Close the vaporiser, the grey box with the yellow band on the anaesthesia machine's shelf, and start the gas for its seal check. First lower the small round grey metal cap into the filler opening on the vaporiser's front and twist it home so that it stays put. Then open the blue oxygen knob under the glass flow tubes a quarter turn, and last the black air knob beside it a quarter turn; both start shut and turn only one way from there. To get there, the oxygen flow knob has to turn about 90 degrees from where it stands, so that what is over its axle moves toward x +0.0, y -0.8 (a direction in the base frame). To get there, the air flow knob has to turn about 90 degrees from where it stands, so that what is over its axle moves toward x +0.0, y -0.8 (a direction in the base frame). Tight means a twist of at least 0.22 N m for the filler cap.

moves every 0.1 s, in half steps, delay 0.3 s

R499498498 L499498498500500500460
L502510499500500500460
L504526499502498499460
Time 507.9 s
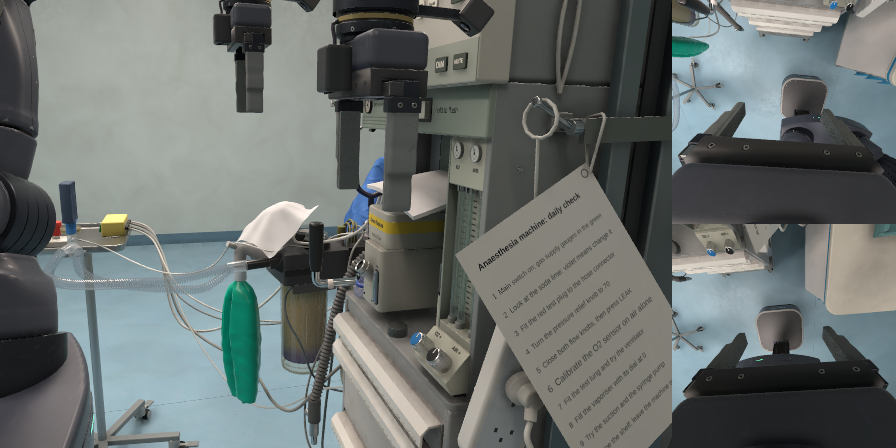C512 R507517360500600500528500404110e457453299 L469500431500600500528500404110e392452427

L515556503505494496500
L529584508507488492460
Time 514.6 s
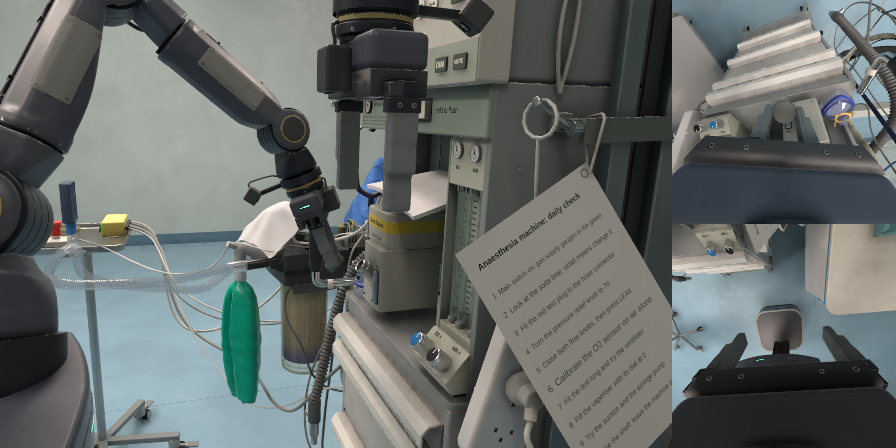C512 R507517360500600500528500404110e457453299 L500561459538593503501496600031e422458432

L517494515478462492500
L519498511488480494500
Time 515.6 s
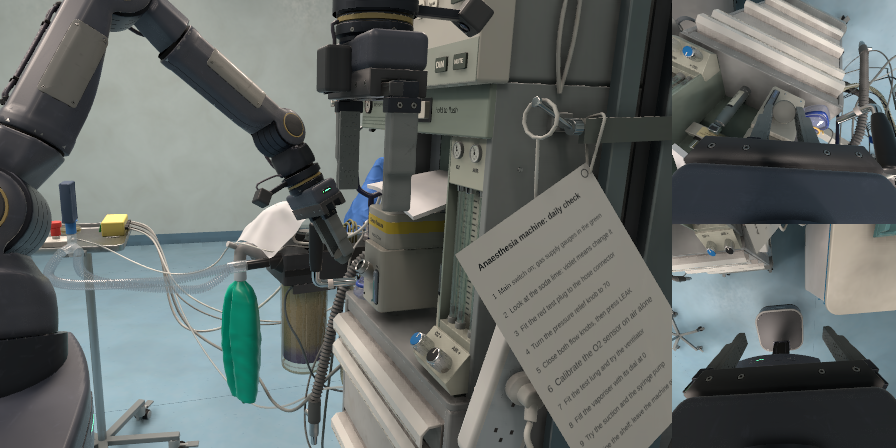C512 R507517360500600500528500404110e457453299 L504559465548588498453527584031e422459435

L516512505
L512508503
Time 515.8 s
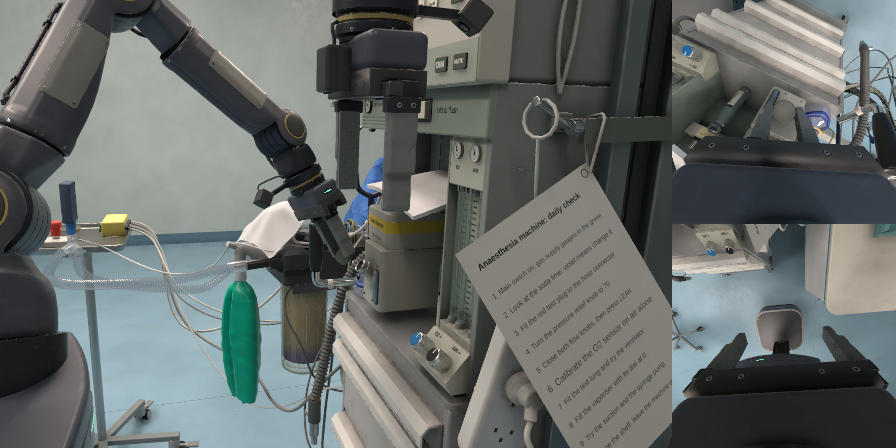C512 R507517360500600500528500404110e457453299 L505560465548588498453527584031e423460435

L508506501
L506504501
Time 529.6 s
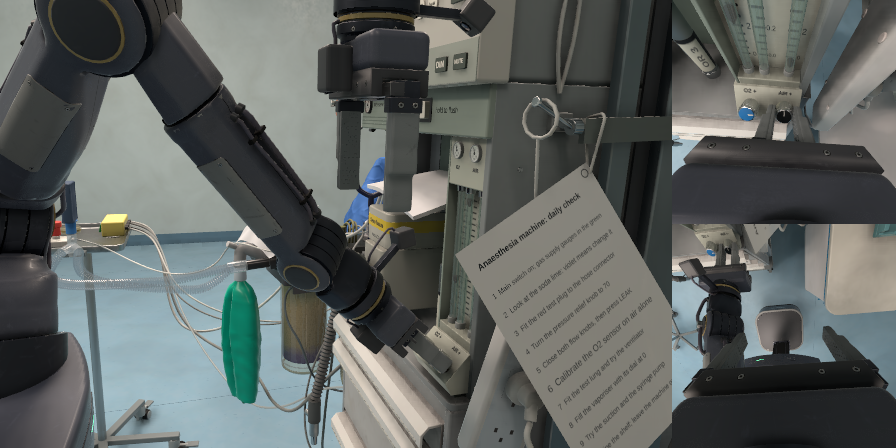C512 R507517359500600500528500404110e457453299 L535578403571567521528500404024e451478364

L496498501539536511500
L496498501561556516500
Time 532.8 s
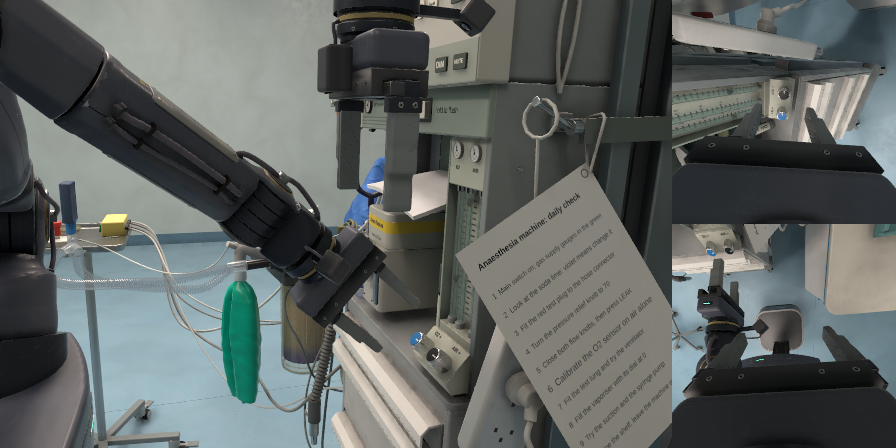C512 R507517359500600500528500404110e457453299 L520564399572567521436575481062e431480342

hold
L497500502
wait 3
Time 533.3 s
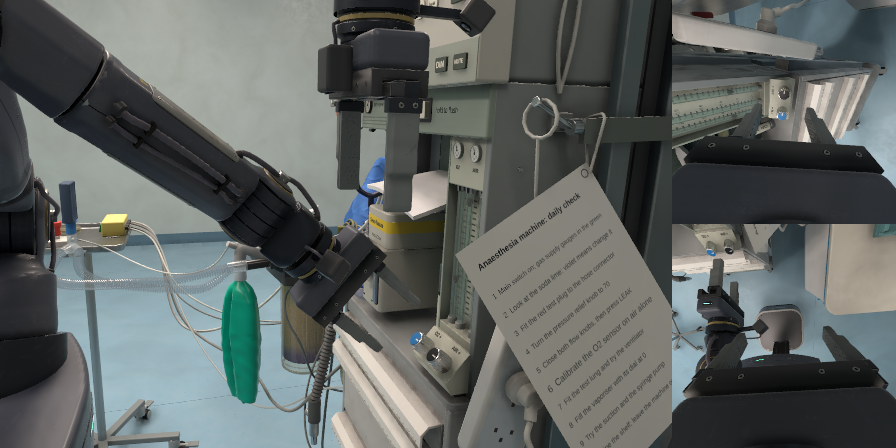C512 R507517359500600500528500404110e457453299 L520564399571567521436575481062e431480342

hold
hold
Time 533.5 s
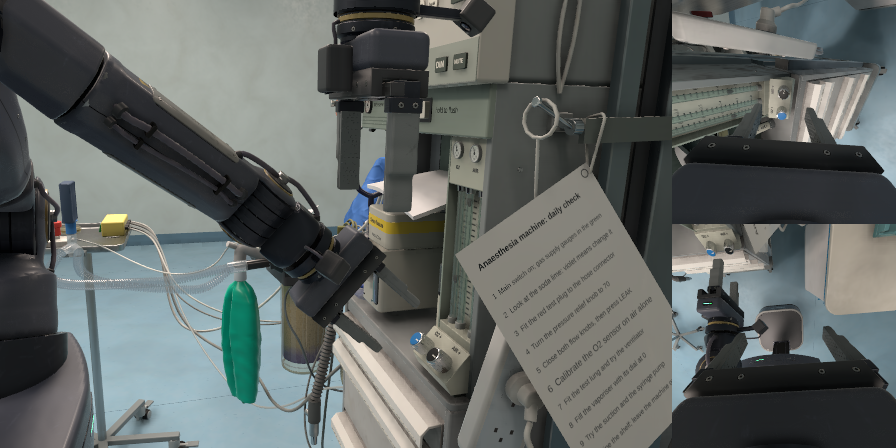C512 R507517359500600500528500404110e457453299 L520564399571567521436575481062e431480342

hold
hold
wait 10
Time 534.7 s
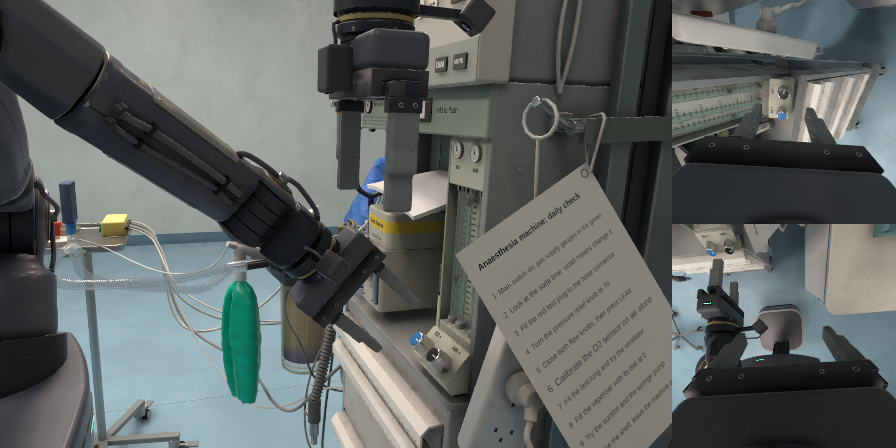C512 R507517359500600500528500404110e457453299 L520564399571567521436575481062e431480342

done
